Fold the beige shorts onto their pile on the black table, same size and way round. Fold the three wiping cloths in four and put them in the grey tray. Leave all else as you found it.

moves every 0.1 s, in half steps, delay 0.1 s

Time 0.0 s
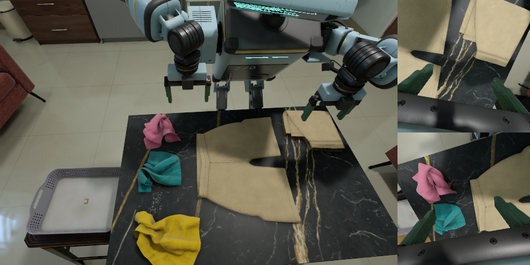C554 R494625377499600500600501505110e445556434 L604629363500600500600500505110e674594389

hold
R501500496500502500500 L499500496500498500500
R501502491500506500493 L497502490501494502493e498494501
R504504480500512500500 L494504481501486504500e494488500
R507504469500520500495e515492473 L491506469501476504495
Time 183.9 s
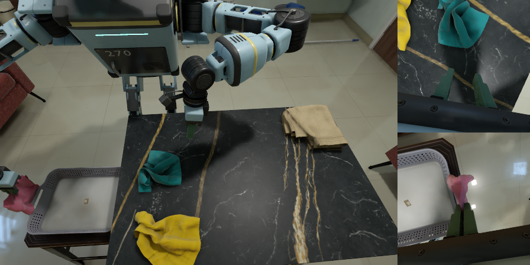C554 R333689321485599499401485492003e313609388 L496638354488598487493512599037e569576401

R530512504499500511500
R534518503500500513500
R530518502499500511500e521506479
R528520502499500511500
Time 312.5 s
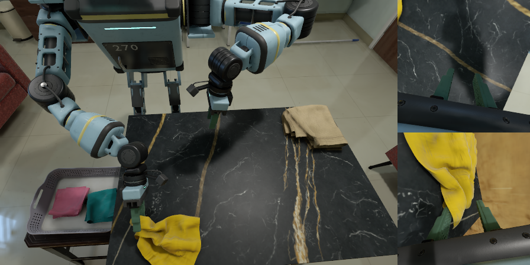C554 R460667287507564424505423436048e393610368 L514638364488598487491512599037e581577420

hold
hold
hold
R501502502500500500494
R499504502500500500488
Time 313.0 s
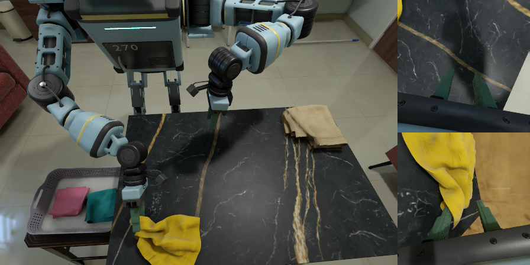C554 R460666287507564424505423436048e393610368 L514638364488598487491512599037e581577420

hold
R498504501500500500494
R499504502
R499506502500500500494
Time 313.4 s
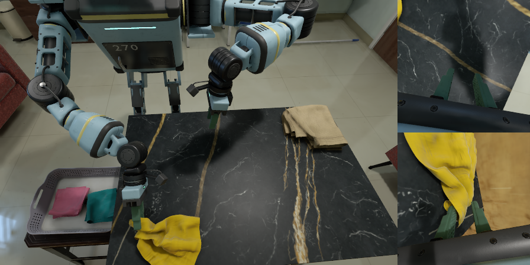C554 R460667287507564424505423436030e393610368 L514638364488598487491512599037e581577420

hold
R499504502500500500494
R499504502
R498506501500500500493
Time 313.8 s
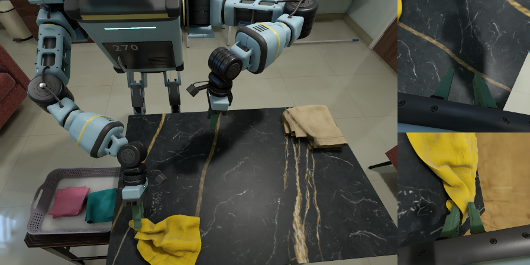C554 R459668288507564424505423436018e392611368 L514638364488598487491512599037e581577420

R500504500
R499504502500500500497
R499504502
R499504502500500500495
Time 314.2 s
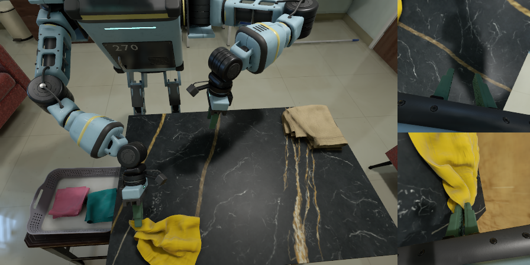C554 R459669288507564424505423436005e392611368 L514638364488598487491512599037e581577420

R499504502
R499504502
hold
hold
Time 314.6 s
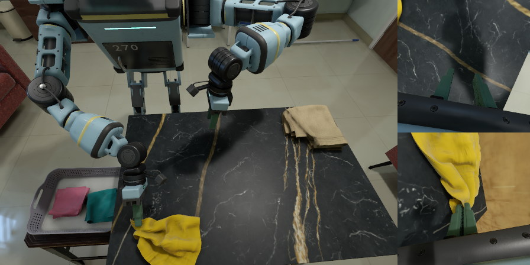C554 R459670288507564424505423436002e392612368 L514638364488598487491512599037e581577420

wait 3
R501494502502500499500e492502494 Le500510500
R499484504504500499500
R496470507506500500500
R496452509507498502500
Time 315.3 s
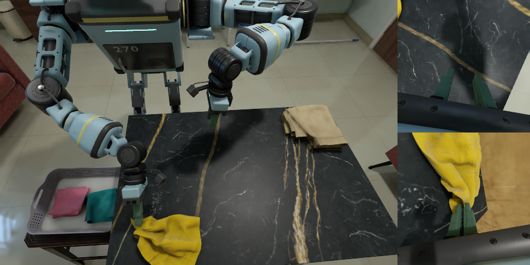C554 R459668289507565425504424435002e389610367 L514638364488598487491512599037e581578420

R496448516511498501500
R494440516511500501500
R493436519511500501500
R495438520513500503500
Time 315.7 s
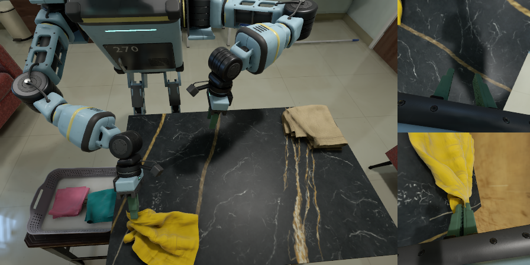C554 R457656292507571430506429429002e385603365 L514638364488598487491512599037e581578420

R493438521515500502500
R494438523515500500500
R492440523515498500500
R490440524516498500500
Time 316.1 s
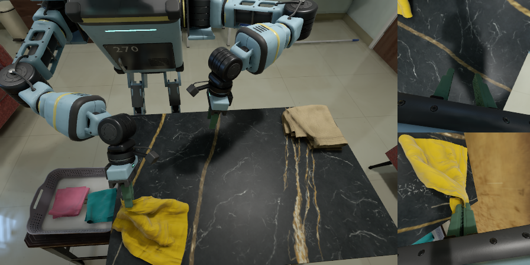C554 R456642297506577437506437423002e382595364 L514638364488598487491512599037e581578420

R491440526516500500500
R491440527516500500500
R492440529516498500500
R489440528516498500500
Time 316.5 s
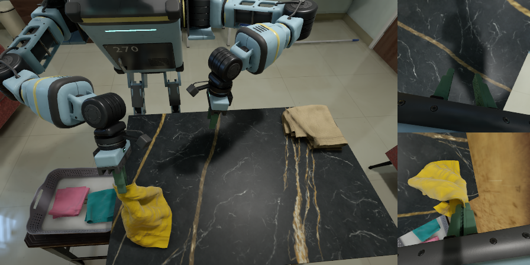C554 R454629302507584447506446416002e380588364 L514638364488598487491512599037e581578420

R490442530516498500500
R492440529516498500500
R492440531517500501500
R492442531517500501500
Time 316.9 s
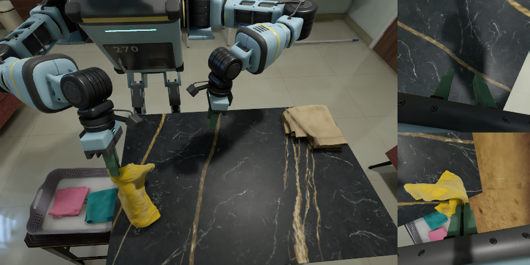C554 R452616309508590457507457410002e379581364 L514638364488598487491512599037e581578420

R492442531517500501500
R492440531517498501500
R493440533519498501500
R491442534519500501500
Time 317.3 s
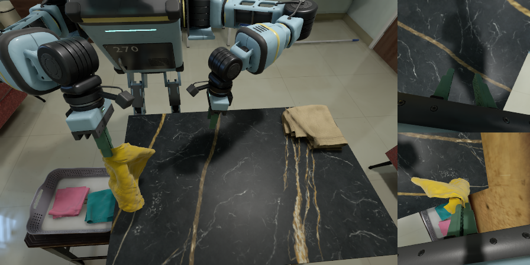C554 R450604316507595469508469405002e380573365 L514638364488598487491512599037e581578420

R491444534517500501500e507462509
R493444535517498501500e504448513
R495448533515498500500e502448514
R495454528513500501500e502452516
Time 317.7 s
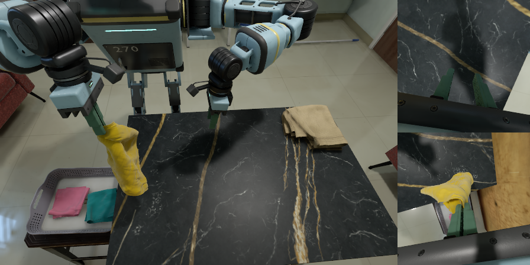C554 R448591323506598481508481402002e381564367 L514638364488598487491512599037e581578420

R497468519511500501500e504466513
R499480513506500500500e503476510
R500492506
R498498501502500499500
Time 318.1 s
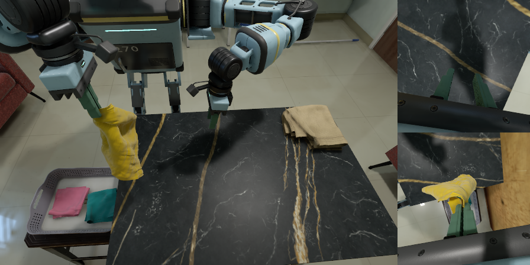C554 R448585327506599487508487401002e382558369 L514638364488598487491512599037e581578420

hold
hold
hold
hold
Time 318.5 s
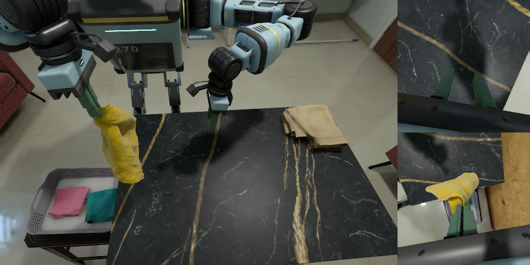C554 R448585327506599488508488401002e382558369 L514638364488598487491512599037e581578420

hold
hold
hold
hold
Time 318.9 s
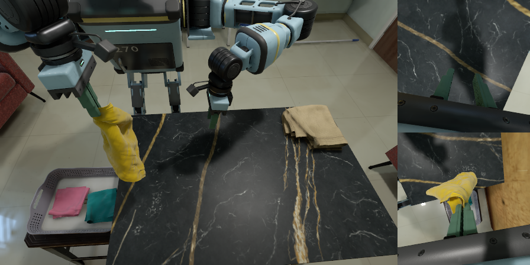C554 R448585327506599488508487401002e382558369 L514638364488598487491512599037e581578420

hold
hold
hold
B494503500
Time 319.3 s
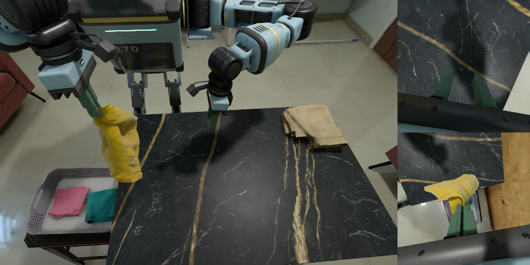C554 R448585327506599488508487401002e382558369 L514638364488598487491512599037e581578420

B482508500
B468515500
B457520501
B450523501
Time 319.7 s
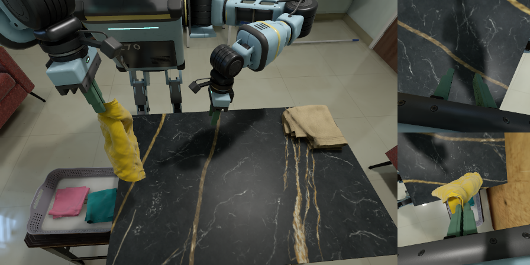C554 R451586335506599488508488401002e387558382 L518638373488598488491511599037e586578432

B447524501
B447524500
B453522500
B462518500
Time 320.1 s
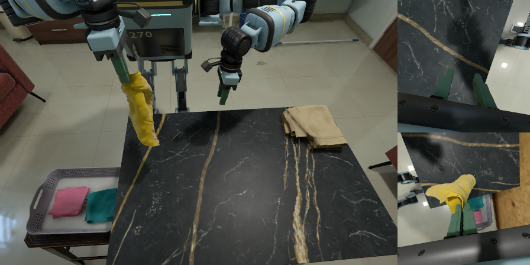C554 R460585360506599488508487401002e395558405 L527638397488598487491512599037e594578455

B473513501
B487506500
hold
hold
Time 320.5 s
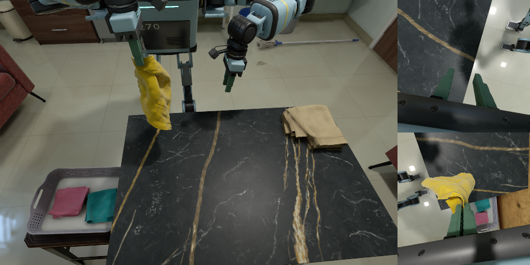C554 R464585371506599487508487401002e398558412 L531637408488598487491512599037e597578463

hold
hold
hold
hold
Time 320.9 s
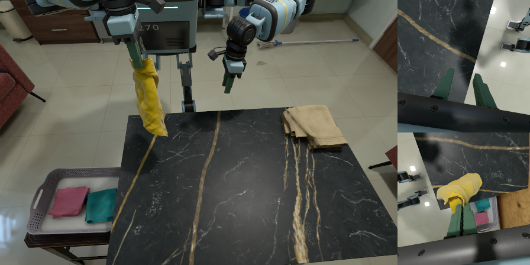C554 R464585369506599488508487401002e398558412 L530638407488598487491512599037e597578463

hold
hold
hold
hold
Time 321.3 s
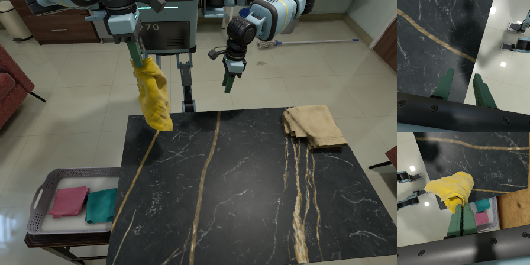C554 R464585369506599488508487401002e398558412 L530638407488598487491512599037e597578463

hold
hold
hold
hold
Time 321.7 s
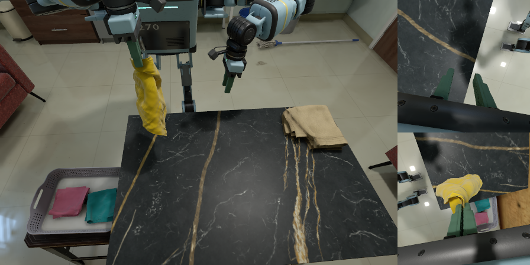C554 R464585369506599488508487401002e398558412 L530638407488598487491512599037e597578463

hold
hold
hold
hold
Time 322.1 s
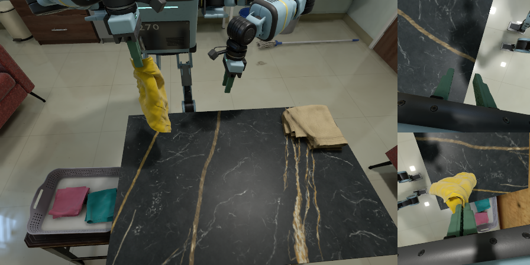C554 R464585369506599488508487401002e398558412 L530638407488598487491512599037e597578463

hold
hold
hold
hold
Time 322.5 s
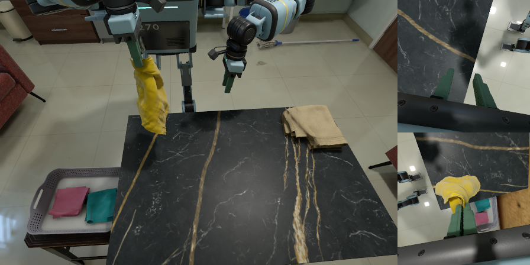C554 R464585369506599488508487401002e398558412 L530638407488598487491512599037e597578463

hold
hold
hold
hold
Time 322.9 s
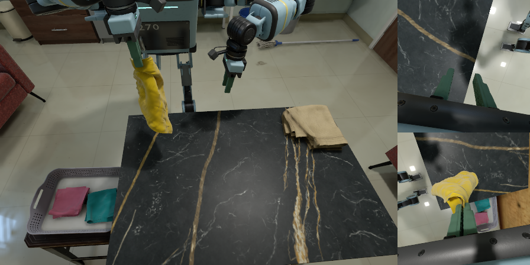C554 R464585369506599488508487401002e398558412 L530638407488598487491512599037e597578463

hold
hold
hold
hold
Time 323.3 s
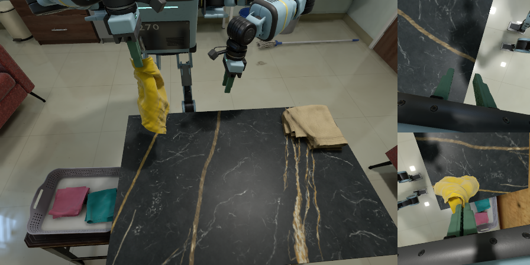C554 R464585369506599488508487401002e398558412 L530638407488598487491512599037e597578463

hold
hold
hold
hold
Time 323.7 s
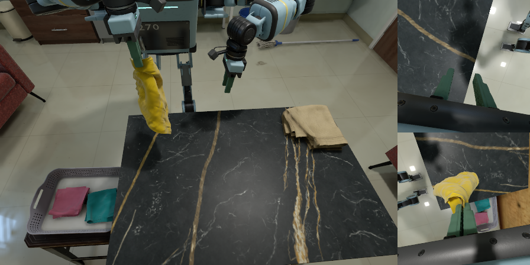C554 R464585369506599488508487401002e398558412 L530638407488598487491512599037e597578463

hold
hold
hold
hold
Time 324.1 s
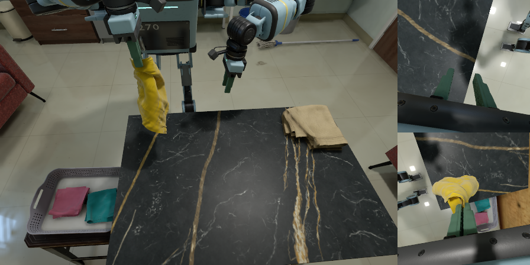C554 R464585369506599488508487401002e398558412 L530638407488598487491512599037e597578463

hold
hold
hold
hold
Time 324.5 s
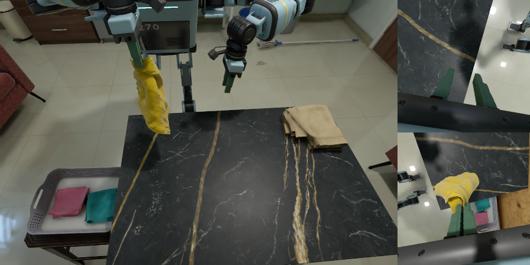C554 R464585369506599488508487401002e398558412 L530638407488598487491512599037e597578463

hold
hold
hold
hold
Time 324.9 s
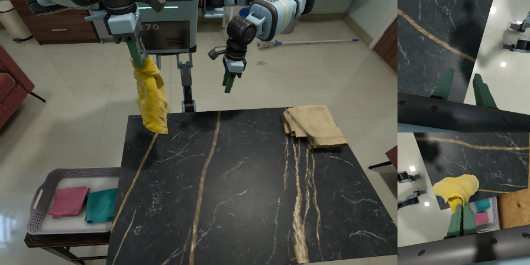C554 R464585369506599488508487401002e398558412 L530638407488598487491512599037e597578463

hold
hold
hold
hold
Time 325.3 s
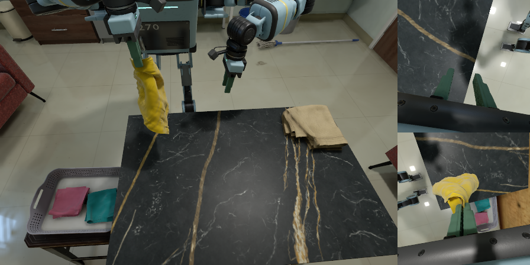C554 R464585369506599488508487401002e398558412 L530638407488598487491512599037e597578463

hold
hold
hold
hold
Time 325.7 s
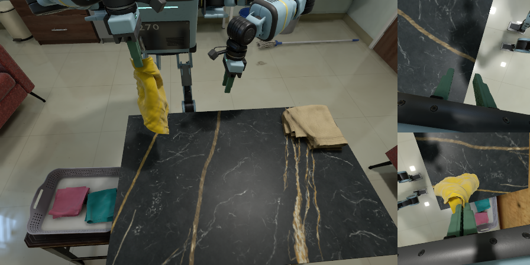C554 R464585369506599488508487401002e398558412 L530638407488598487491512599037e597578463

hold
hold
hold
hold
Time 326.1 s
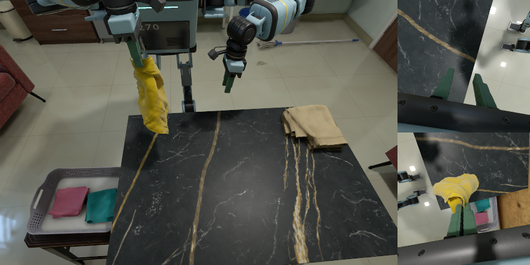C554 R464585369506599488508487401002e398558412 L530638407488598487491512599037e597578463

hold
E501498
E510483
E524460
E534443
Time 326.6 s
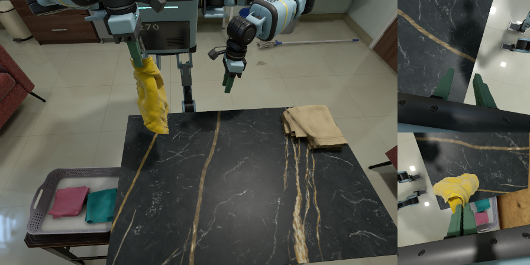C554 R464585369506599488508487401002e398558412 L530638407488598487491512599037e597578463

E533445
E521464
hold
hold
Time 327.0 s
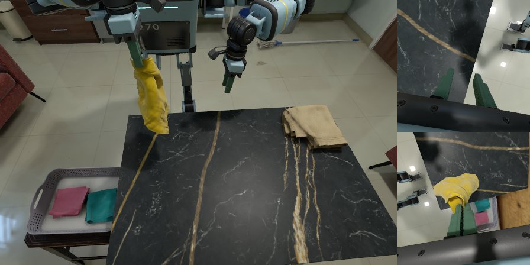C554 R464585369506599488508487401002e398558412 L530638407488598487491512599037e597578463

hold
hold
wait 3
R500500500500502500500
R500500500500504500500 L498498498500500502500
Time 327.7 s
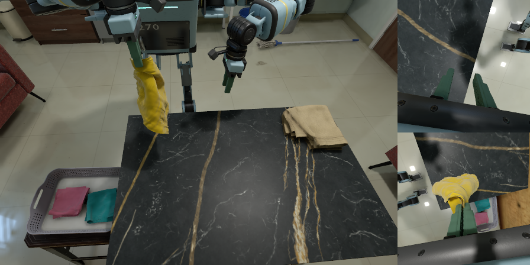C554 R464585369506599488508487401002e398558412 L530638407488598487491512599037e597578463

R500500500500506500500 L497494494501500506500
R500500500500510500500 L495492493499498508500
R500500500500516500500 L493490489499498512500
R500500500500518500500 L492490487500498514500
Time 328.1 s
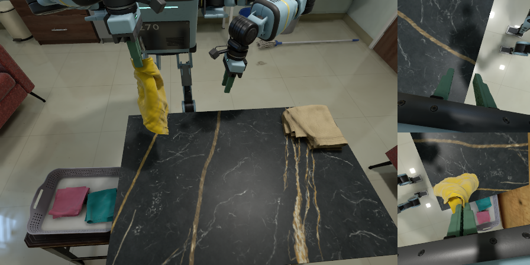C554 R464585369505599487500487401002e398558412 L529636405482598487490511599037e597578463

R500500500502520500500 L492488485500498514500
R500500500502522500500 L490488485500498516500
R500500500500524500500e506486503 L488486485500498518500
R502500500500524502500e505480509 L488486485500498518497
